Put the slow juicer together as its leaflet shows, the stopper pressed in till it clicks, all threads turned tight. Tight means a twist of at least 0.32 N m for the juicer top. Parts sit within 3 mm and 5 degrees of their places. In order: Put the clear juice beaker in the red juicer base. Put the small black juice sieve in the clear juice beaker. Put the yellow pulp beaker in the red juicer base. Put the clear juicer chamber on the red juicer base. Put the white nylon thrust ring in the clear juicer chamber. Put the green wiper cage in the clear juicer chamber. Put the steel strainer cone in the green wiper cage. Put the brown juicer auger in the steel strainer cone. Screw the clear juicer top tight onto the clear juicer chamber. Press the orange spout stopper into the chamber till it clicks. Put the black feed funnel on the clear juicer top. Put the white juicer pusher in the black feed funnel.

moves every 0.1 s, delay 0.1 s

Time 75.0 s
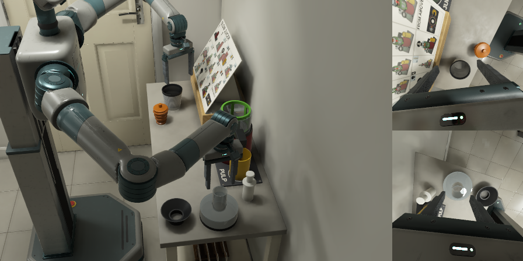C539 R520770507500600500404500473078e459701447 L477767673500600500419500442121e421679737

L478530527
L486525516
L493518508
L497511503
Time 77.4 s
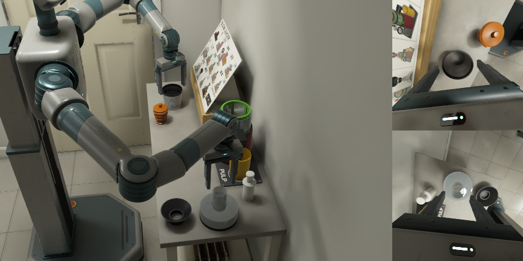C539 R520770507500600500404500473078e459701447 L470787681500600500419500442121e418688740

L499501500
L499500500
hold
hold
L499499500500500500460
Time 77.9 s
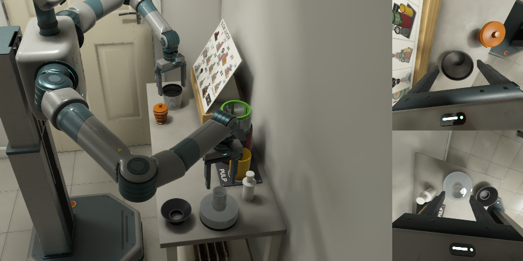C539 R520770507500600500404500473078e459701447 L470788681500600500419500442121e418688740

L499499500500500500460
L499499500500500500460
L499499500500500500490
L499497500500500500490
L499492500500500500490
L501483497
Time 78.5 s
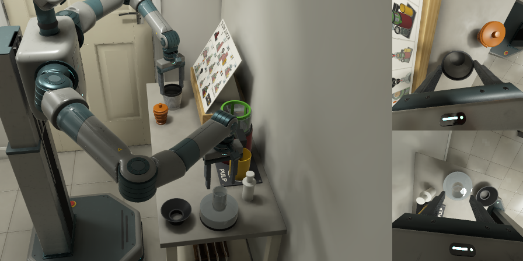C539 R520770507500600500404500473078e459701447 L470788681500600500419500442099e418688740

L505472493
L511462484
L518454474e526476485
L526450465
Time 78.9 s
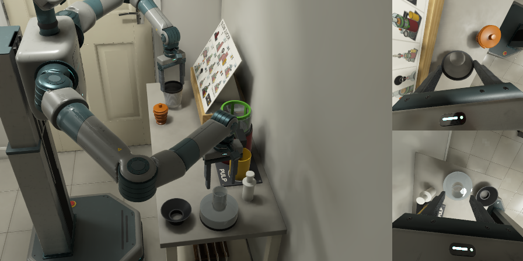C539 R520770507500600500404500473078e459701447 L472780678500600500419500442099e420684738

L530449459
L533450455
L534450454
L534451453
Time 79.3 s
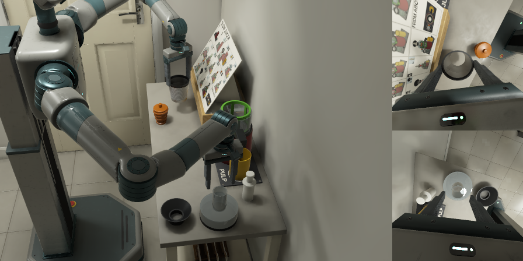C539 R520770507500600500404500473078e459701447 L482764666500600500419500442099e433675730

L534450454e541472460
L534451454e539471458
L534450454
L534451453
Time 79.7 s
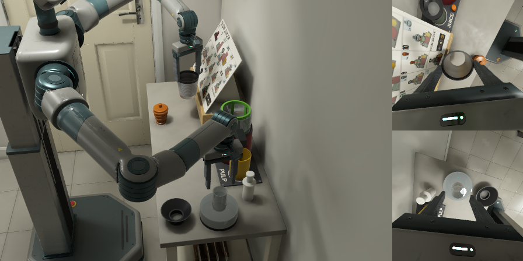C539 R520770507500600500404500473078e459701447 L493750651499600500419500442099e445666718

L535452453
L535453452
L536455451
L538458450
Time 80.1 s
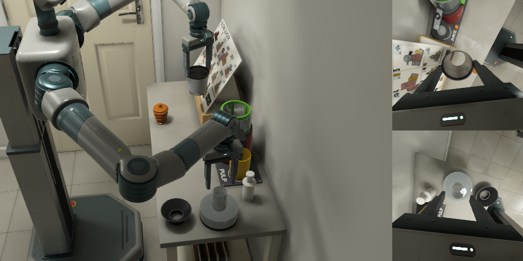C539 R520770507500600500404500473078e459701447 L504735637499600500419499442099e455659703

L539464448
L541471446e530488435
L542478444
L543484442
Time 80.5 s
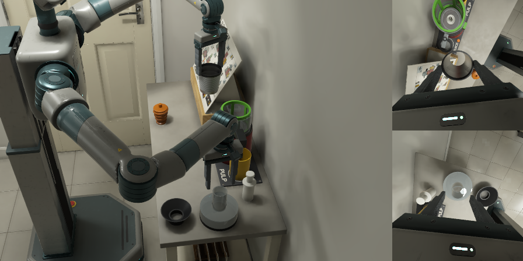C539 R520770507500600500404500473078e459701447 L516724620499600500419499442099e464654684

L544490441
L542499443
L540509447
L533520456
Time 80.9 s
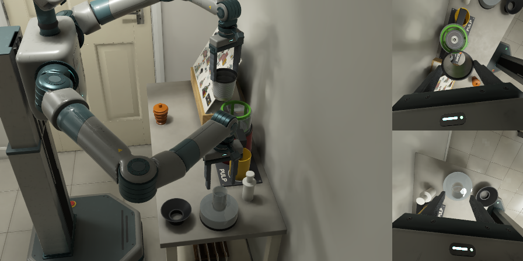C539 R520770507500600500404500473078e459701447 L530722602499600500419499442099e471657660

L525530468
L515533481
L507530491
L502523497
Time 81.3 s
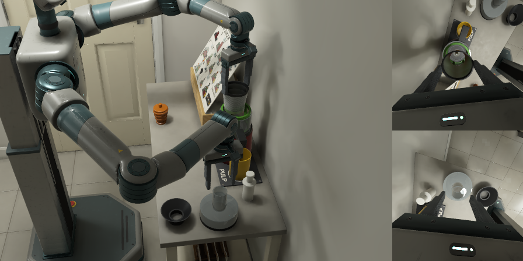C539 R520770507500600500404500473078e459701447 L538730591499600500419500442099e474664649

L500515500
L498509501
L498504501
hold
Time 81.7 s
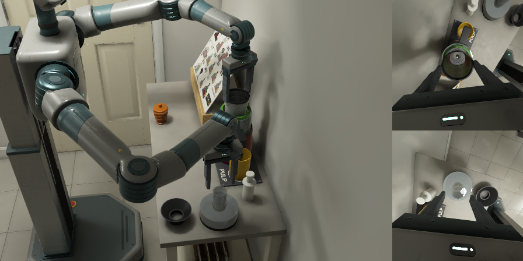C539 R520770507500600500404500473078e459701447 L538735591500600500419500442099e475666649

hold
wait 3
L498498502
hold
hold
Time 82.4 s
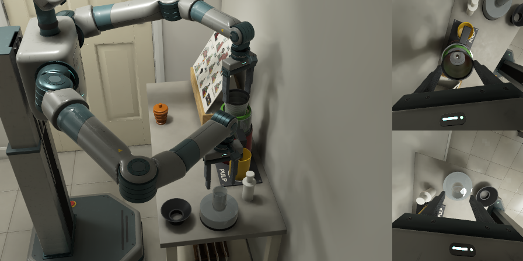C539 R520770507500600500404500473078e459701447 L538736591500600500419500442099e475666649

hold
hold
L498501502
L499504502
L499509502
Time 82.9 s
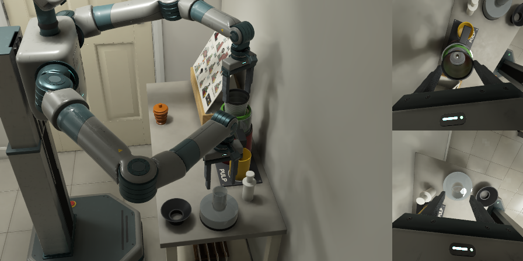C539 R520770507500600500404500473078e459701447 L538736591500600500419500442099e475666649

L499514501
L499521501
L498526501
L498526501
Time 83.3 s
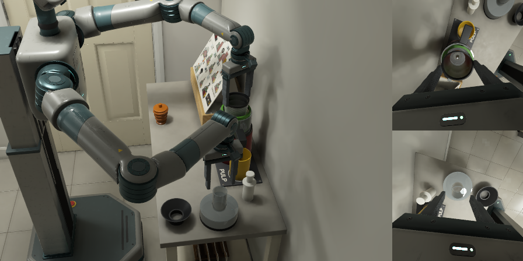C539 R520770507500600500404500473078e459701447 L538742591500600500419500442099e475669649

L498522501
L498516501
L498512501
hold
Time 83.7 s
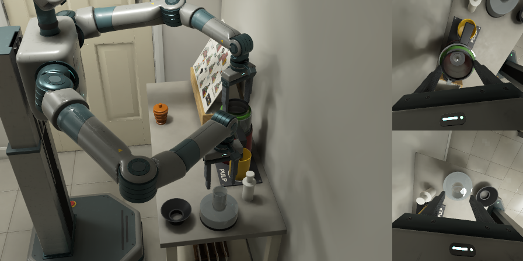C539 R520770507500600500404500473078e459701447 L538748591500600500419500442099e476673650

hold
hold
hold
L498501502
L498497501
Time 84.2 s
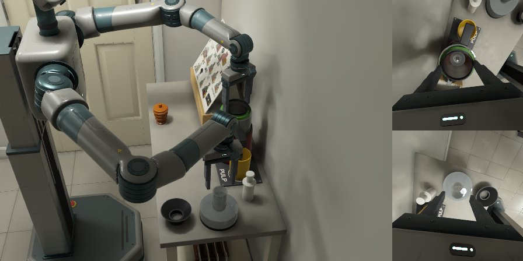C539 R520770507500600500404500473078e459701447 L539748591500600499419500442099e476673650

L498496501
L499495500
L499496500
hold
